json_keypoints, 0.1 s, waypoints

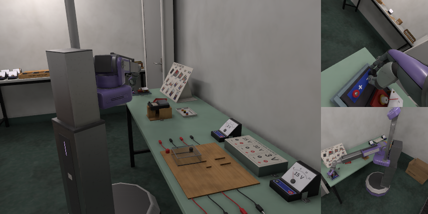R 662 568 44, 1 -2 -100, 28 96 -1, 20, tips 15 31 122, 24 66 123, 6 65 123, -9 31 77, -18 32 69. Base. Camera -778 -1274 606, 67 68 -31, 71 -71 -4
{"arm": {"points": [660.6, 569.8, 164.1, 656.3, 548.9, 44.3, 667.3, 586.8, 43.8], "thumb": [14.8, 30.8, 121.7], "index": [23.9, 65.9, 122.6], "middle": [6.2, 64.8, 122.9], "ring": [-8.8, 31.5, 77.5], "little": [-18.0, 32.0, 69.0]}, "base": [0.0, 0.0, 0.000]}

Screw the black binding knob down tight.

{"arm": {"points": [663.1, 569.8, 164.1, 663.7, 552.0, 44.2, 662.6, 586.5, 44.0], "thumb": [14.9, 30.9, 122.0], "index": [23.9, 61.7, 122.6], "middle": [6.2, 62.3, 123.1], "ring": [-9.1, 31.7, 78.0], "little": [-18.0, 32.7, 70.8]}, "base": [-0.6, 0.2, 0.000]}
